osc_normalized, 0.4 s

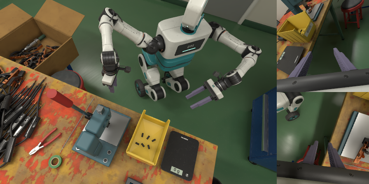R 232 -555 858, 0 0 -100, 80 -61 0, 35. L 466 -157 828, -3 -80 -60, -88 31 -37, 75. Camera 687 -640 1659, -41 23 -88, 38 92 6

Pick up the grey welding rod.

[-0.067, -0.220, -0.035, -0.007, -0.001, -0.766, 0.46, 0.057, -0.201, 0.038, -0.302, 0.183, 0.362, -0.17]
